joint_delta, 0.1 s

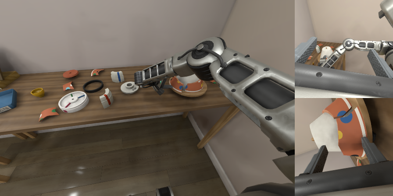R joints 95 1 -136 59 -114 103 -136, 579 -247 99, 23 -92 -31, -7 30 -95, 73. L joints 71 39 0 116 -65 78 -9, 319 135 519, 18 -98 -7, -96 -16 -24, 110. Torso joints 416. Base. Head -10 44. Camera 121 -14 433, 71 -13 -69, -17 -98 0

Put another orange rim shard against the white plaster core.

R505519494506494486495500 B500500500 E500500
